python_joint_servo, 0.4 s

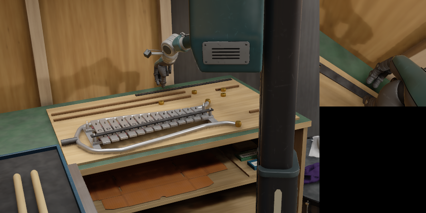R joints -10 58 16 53 42 -38 31, 340 -762 46, 2 -4 -100, 50 -86 4, 22, tips 15 28 125, 24 65 125, 6 65 126, -10 41 66, -21 39 59. Torso joints 830. Base. Camera -10 1125 692, 18 -91 -37, -98 -17 -5
arm.servo_j([-0.182, 1.011, 0.280, 0.932, 0.728, -0.669, 0.549])
arm.gripper.move(0.022)
arm.move_thumb(0.015, 0.028, 0.125)
arm.move_index(0.024, 0.065, 0.125)
arm.move_middle(0.006, 0.065, 0.126)
arm.move_ring(-0.010, 0.041, 0.066)
arm.move_little(-0.021, 0.039, 0.059)
torso.move(0.830)
base.move(0.000, 0.000, 0.000)

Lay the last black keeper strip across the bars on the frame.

arm.servo_j([-0.196, 1.010, 0.288, 0.945, 0.724, -0.672, 0.557])
arm.move_middle(0.006, 0.064, 0.126)
arm.move_ring(-0.010, 0.040, 0.065)
